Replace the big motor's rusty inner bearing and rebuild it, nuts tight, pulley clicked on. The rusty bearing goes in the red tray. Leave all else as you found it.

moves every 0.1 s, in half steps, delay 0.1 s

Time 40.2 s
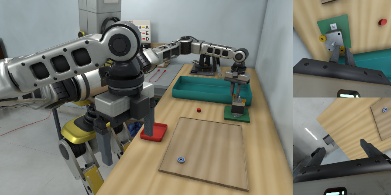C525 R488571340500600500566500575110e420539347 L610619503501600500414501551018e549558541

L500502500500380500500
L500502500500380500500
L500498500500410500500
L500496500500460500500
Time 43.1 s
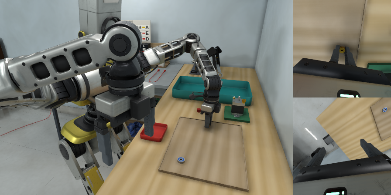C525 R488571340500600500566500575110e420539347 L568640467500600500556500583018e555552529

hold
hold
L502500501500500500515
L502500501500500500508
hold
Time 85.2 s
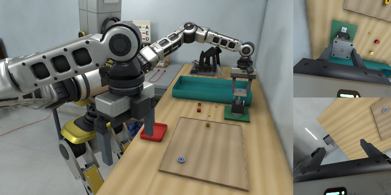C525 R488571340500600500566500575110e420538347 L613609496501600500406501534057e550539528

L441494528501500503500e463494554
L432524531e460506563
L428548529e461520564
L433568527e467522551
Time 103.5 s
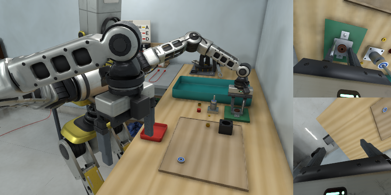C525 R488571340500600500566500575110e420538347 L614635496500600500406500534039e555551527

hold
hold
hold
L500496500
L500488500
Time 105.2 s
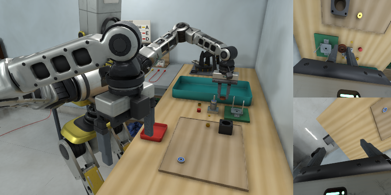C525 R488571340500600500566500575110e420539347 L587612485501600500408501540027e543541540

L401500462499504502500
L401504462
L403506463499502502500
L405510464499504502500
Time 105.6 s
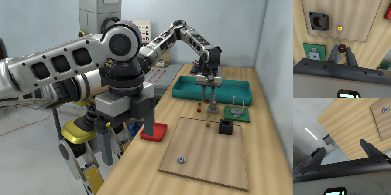C525 R488571340500600500566500575110e420539347 L565613477501600501410501543027e540538542

L412512467499504502500
L427514473
L446516478499502502500
L465516486499504502500
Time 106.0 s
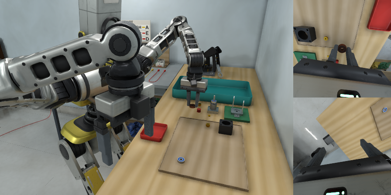C525 R488571340500600500566500575110e420539347 L547616470501600501411500545027e541532536

L481512493
L495508496
hold
hold
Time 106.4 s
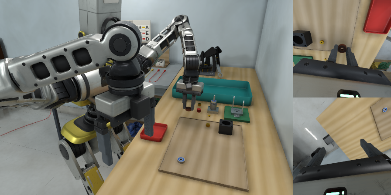C525 R488571340500600500566500575110e420539347 L545618469500600501411500546027e542531534

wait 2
B496500493
B488500481
R496498500 B479501468
L496498500 B472501456
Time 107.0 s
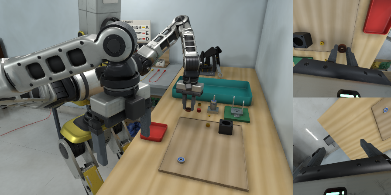C525 R484571340500600500567500574110e416539349 L543618468500600501412500548027e542531533

L498500499 B465501445
R498500499 B460502437
B456503431
B453503427
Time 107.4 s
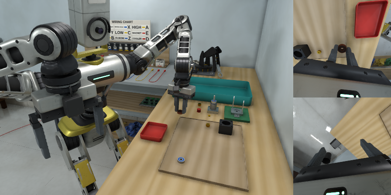C525 R453571345500600500578500562110e387539365 L532618462500600501421500561027e541531526

L500500500 B452503425
B453504425
B456504429
R502500501 B460503435
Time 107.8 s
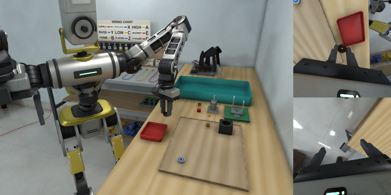C525 R412571362500600500590500543110e352539395 L515617458500600501437500578027e539531518

B464502443
B470501453
B478501464
R503500497 B486500477
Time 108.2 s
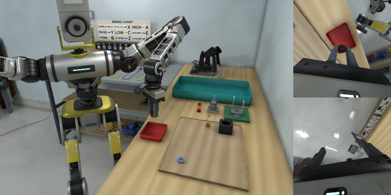C525 R383571381500600500596500527110e330539424 L502617457501600500452500587027e536531512

L503500499 B494500490
R503502499 L502500501
R503502499
hold
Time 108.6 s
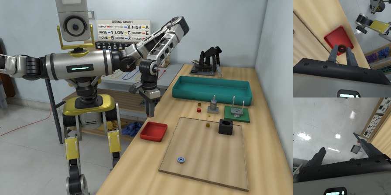C525 R378571385500600500597500522110e326539431 L499617457500600500455500589027e535531511

hold
L500510500
L500524500
L500546500
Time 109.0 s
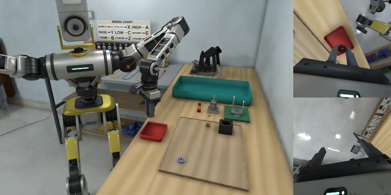C525 R378571385500600500597500523110e327539431 L499618457500600500455500589027e535531510

L500564500
L500574500
L500572500
L500556500
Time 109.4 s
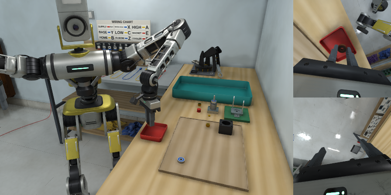C525 R378571385500600500597500522110e327539431 L499631457500600501455500589027e536534502

L500536500
L500516500
L500506500
hold
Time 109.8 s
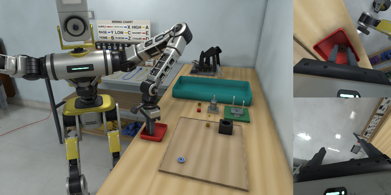C525 R378571385500600500597500522110e327539431 L499640457500600500455500589027e536537496

hold
hold
L500500500500500500514
L500500500500500500512
hold
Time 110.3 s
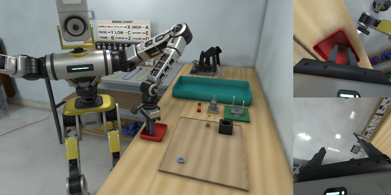C525 R378571385500600500597500522110e327539431 L499640457500600500455500589035e536537496

hold
L500492500
L500478500
L501466496
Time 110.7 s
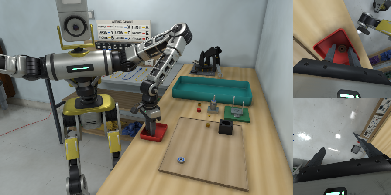C525 R378571385500600500597500522110e327539431 L499640457500600500455500589039e536537496

L506458490
L519460469
L535470441500502500500
L547480420
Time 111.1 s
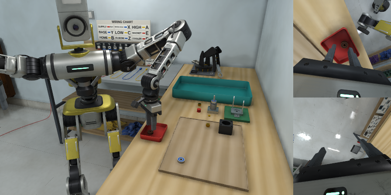C525 R378571385500600500597500522110e327539431 L501631454500600500455500589039e536534501

L551490411
L552496407
L555500406
L554504408
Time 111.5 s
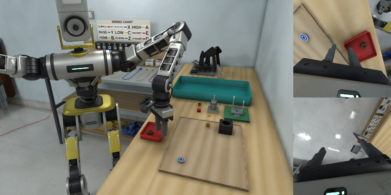C525 R378571385500600500597500522110e327539431 L512629435500600501456500590039e534535492

L552508409
L548510418498502499500
L540514432
L529516449
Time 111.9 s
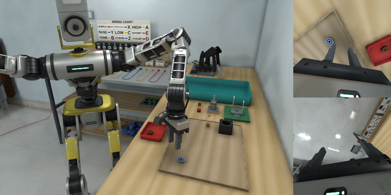C525 R378571385500600500597500522110e327539431 L523630416500600501457499590039e531541479

L519518469
L511514483
hold
L501502498
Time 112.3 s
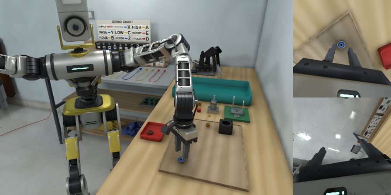C525 R378571385500600500597500522110e327539431 L528633408500600500457500590039e529545472

L500502500500500500500
hold
hold
hold
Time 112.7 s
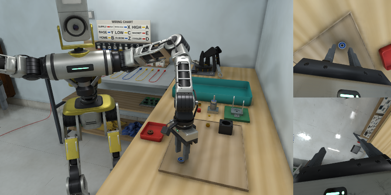C525 R378571385500600500597500522110e327539431 L528634408500600500457500590039e529546472

L500508500
L500518500
L500524500
L499524497
L499518497
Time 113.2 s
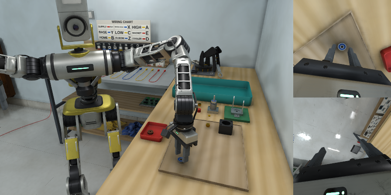C525 R378571385500600500597500522110e327539431 L528637408500600500457500590039e529547471

hold
hold
hold
hold
L499500502500500500461
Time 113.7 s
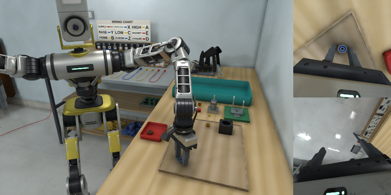C525 R378571385500600500597500522110e327539431 L528639407500600500457500590039e529548470

hold
L502500501
hold
L502496501
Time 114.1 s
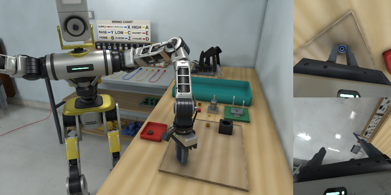C525 R378571385500600500597500522110e327539431 L528639408500600500457500590026e529548470

L502488501500498500500
L510474508500496500500
L523462518500494500500
L540452529500492500500
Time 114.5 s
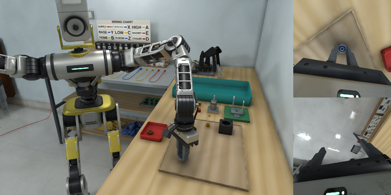C525 R378571385500600500597500522110e327539431 L530635409500600500455500589026e529547472

L555446541500492500500
L565444552500494500500
L572446557502494501500
L578450559502494501500
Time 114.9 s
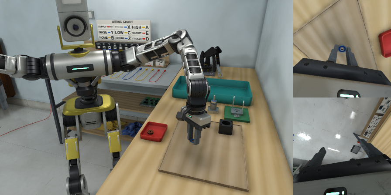C525 R378571385500600500597500522110e327539431 L542624419500600499450500587026e535543484

L581452561501494498500
L581456561501494498500
L581460561502492501500
L574468558502492501500
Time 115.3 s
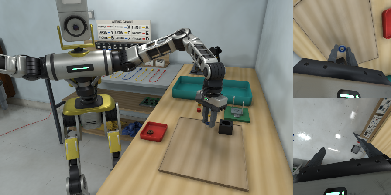C525 R378571385500600500597500522110e327539431 L559613432500600500446500584026e539543498

L564476549501494498500
L550488537501494498500
L533498524
L520504514
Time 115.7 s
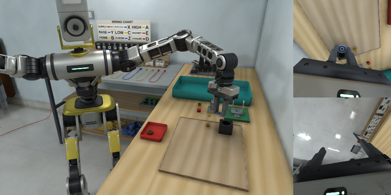C525 R378571385500600500597500522110e327539431 L572609442500600500442500582026e542545506

L509504506500498500500
hold
hold
hold
B503500503
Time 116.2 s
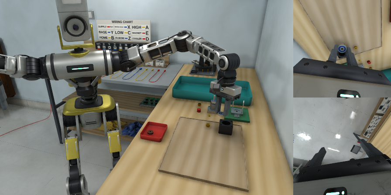C525 R378571385500600500597500522110e327539431 L573610443500600500441500581026e542546507

B509500513
B517501526
R503502497 L502502501 B526501540
B534501551
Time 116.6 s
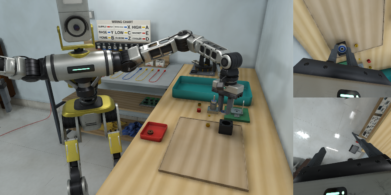C525 R386571379500600500596500528110e331539424 L578610447500600500437500578026e543546509

L502502501 B540502561
R503500499 B544503568
B547503573
L501500503 B548503574
